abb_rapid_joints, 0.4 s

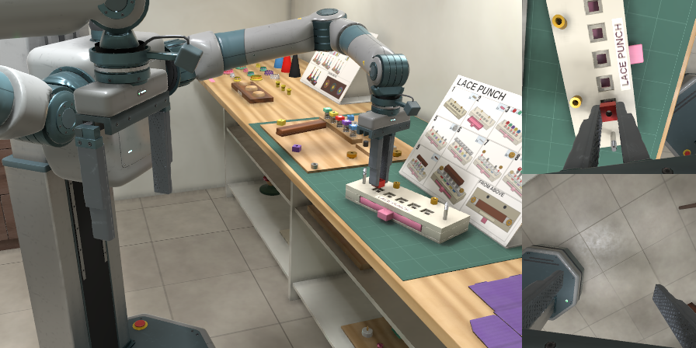R joints -1 116 21 119 -58 93 -145, 400 -451 1072, 0 0 -100, 0 -100 0, 128. L joints 103 40 -105 100 -81 82 25, 620 225 870, 0 0 -100, -55 -84 0, 21. Torso joints 587. Base. Camera 774 -987 1382, -32 86 -39, 94 35 0
T_ROB_R: MoveAbsJ [-1.4,115.9,20.8,119.0,-58.2,92.6,-145.1], vmax, fine, tool0;
T_ROB_R: g_MoveTo 128.0;
T_ROB_L: MoveAbsJ [102.8,40.1,-104.7,99.6,-81.2,82.2,24.6], vmax, fine, tool0;
T_ROB_L: g_MoveTo 20.9;
Set_torso [586.8];
Set_base [0.0,0.0,0.0];

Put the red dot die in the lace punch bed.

T_ROB_L: MoveAbsJ [101.8,39.9,-104.9,99.5,-82.1,81.3,24.8], vmax, fine, tool0;
T_ROB_L: g_MoveTo 0.0;
